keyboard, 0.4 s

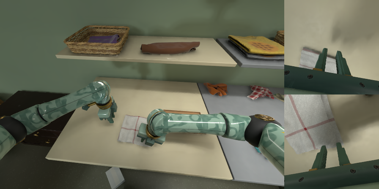R 20 547 216, -20 98 8, 95 22 -23, 26. L -162 518 323, 6 100 0, 0 0 100, 23. Base. Head 6 46. Camera 1406, 0 72 70, 100 0 0

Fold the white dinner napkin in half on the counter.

R> a1 f1 s1 k1 e3 l3 z3 L> d7 f1 w15 i1 e15 j1 z6
